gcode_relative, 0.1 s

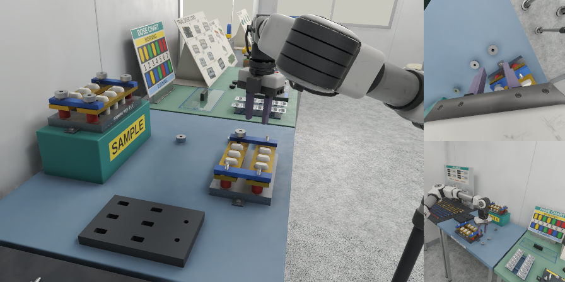R 603 -172 96, 0 0 -100, -88 47 0, 38. Base. Camera 596 683 429, 13 -89 -44, -99 -16 4

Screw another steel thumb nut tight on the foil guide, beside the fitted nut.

G91 G1 X-2.8 Y-4.8 Z-7.7 A0.1 B0.0 C8.1 S38.1
